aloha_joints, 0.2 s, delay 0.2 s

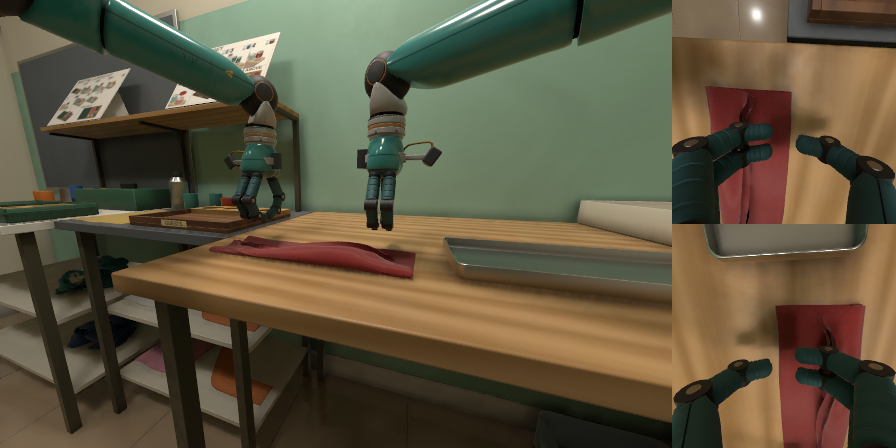R joints 129 25 -85 64 102 -87 -114, 561 74 44, -1 -1 -100, -100 1 1, 21, tips 0 -20 130, 12 18 131, -12 19 131. L joints 134 80 -108 92 -72 76 35, 563 316 45, 0 1 -100, 100 0 0, 22, tips 0 20 129, 12 -19 130, -12 -19 131. Torso joints 324. Base. Camera 175 30 121, 93 31 -18, 32 -95 0
[2.340, 1.388, -1.883, 1.606, -1.253, 1.326, 0.608, 0.17, 0.000, 0.020, 0.129, 0.012, -0.019, 0.130, -0.012, -0.019, 0.131, 2.257, 0.432, -1.480, 1.110, 1.776, -1.515, -1.982, 0.17, 0.000, -0.020, 0.130, 0.012, 0.018, 0.131, -0.012, 0.019, 0.131, 0.324, 0.000, 0.000, 0.000]

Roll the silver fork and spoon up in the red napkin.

[2.266, 1.359, -1.900, 1.601, -1.282, 1.237, 0.616, 0.17, 0.000, 0.020, 0.129, 0.012, -0.018, 0.130, -0.012, -0.019, 0.131, 2.207, 0.410, -1.526, 1.096, 1.755, -1.445, -1.990, 0.17, 0.000, -0.020, 0.130, 0.012, 0.018, 0.130, -0.012, 0.018, 0.130, 0.325, 0.000, 0.000, 0.000]
